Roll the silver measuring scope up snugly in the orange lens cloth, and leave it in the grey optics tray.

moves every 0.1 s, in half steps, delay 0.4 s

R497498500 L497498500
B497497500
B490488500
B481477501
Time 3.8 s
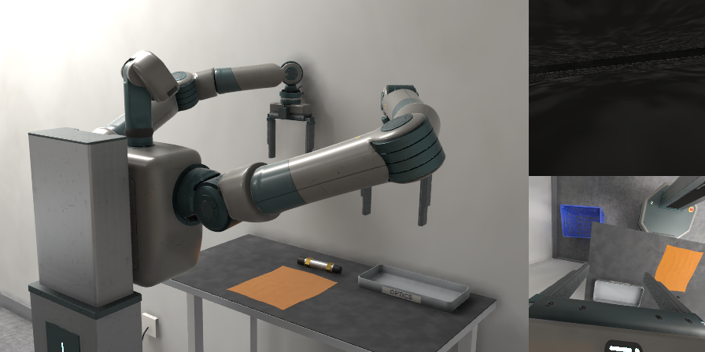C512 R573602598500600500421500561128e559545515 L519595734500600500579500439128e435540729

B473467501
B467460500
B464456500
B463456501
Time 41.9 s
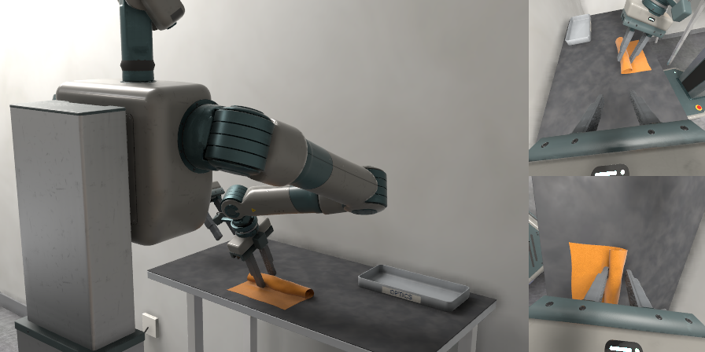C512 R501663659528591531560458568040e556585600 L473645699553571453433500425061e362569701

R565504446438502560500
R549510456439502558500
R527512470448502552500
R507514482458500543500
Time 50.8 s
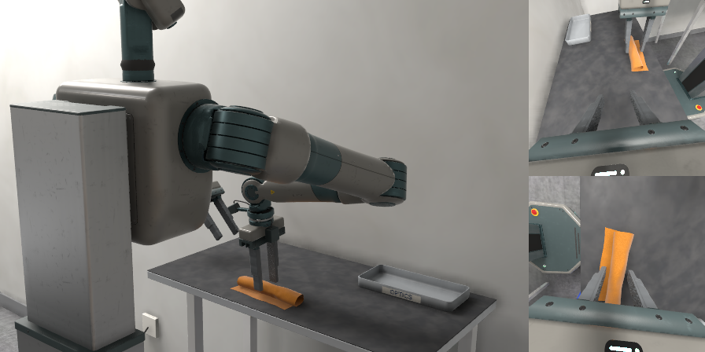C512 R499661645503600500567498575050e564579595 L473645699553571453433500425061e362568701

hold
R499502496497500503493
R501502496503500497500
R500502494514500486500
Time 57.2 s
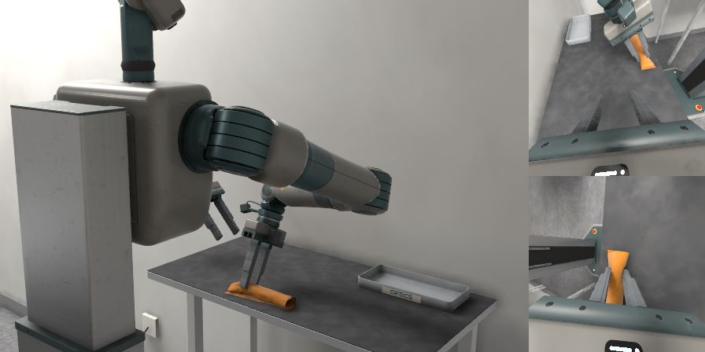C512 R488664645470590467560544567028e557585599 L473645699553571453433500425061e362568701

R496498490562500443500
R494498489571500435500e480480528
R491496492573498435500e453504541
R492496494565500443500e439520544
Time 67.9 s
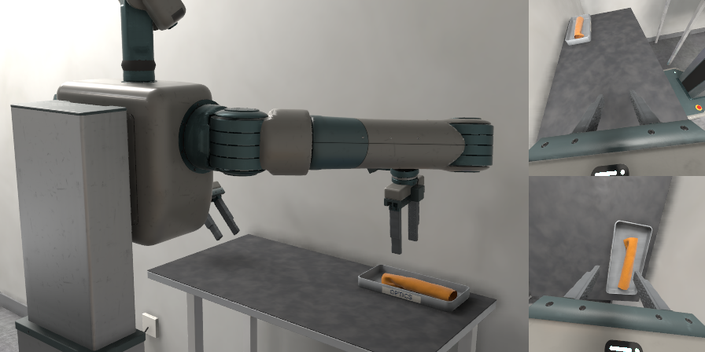C512 R589631637508599510563488577079e593549546 L473645699553571453433500425061e362568701

done
